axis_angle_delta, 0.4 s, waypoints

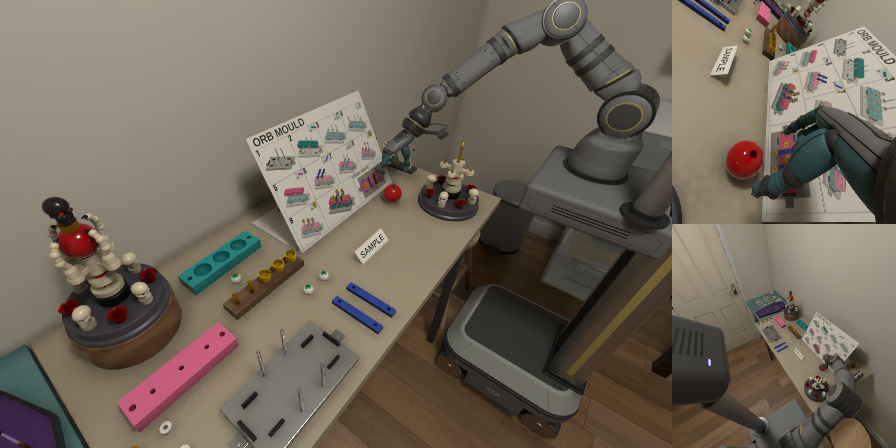R 500 285 897, -1 1 -100, 50 87 0, 50, tips 13 -3 105, 13 82 105, 6 37 62. Base. Camera 83 1041 1400, 49 -59 -64, -77 -64 0

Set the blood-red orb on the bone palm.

position: -1.1 0.7 -5.1; rotation: -0.28 -0.89 -0.36 0.9; gripper: 5.0; thumb: 0.0 0.0 0.0; index: 0.0 0.0 0.0; middle: -0.1 0.0 0.0
base: 0.0 0.0 0.0
